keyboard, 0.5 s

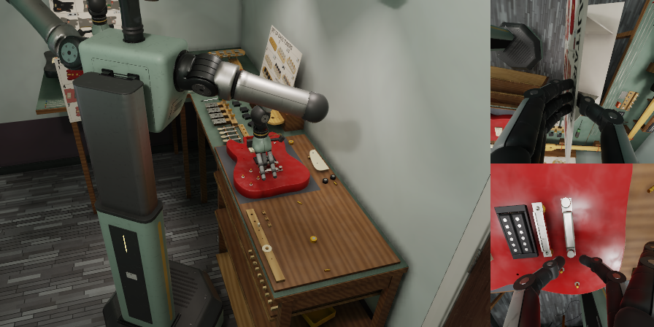R 90 1027 1409, 6 100 -3, 27 -4 -96, 21, tips 0 -20 145, 23 103 129, 0 19 147, -23 103 129. L -600 720 1793, -3 100 7, -42 -8 91, 0, tips 0 9 144, 23 -6 146, 0 -6 146, -23 -6 146. Base. Camera 1122, 1 59 81, 100 -2 0

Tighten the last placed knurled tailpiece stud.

R> r3 q7 j2 x2 thumb 0 2 0
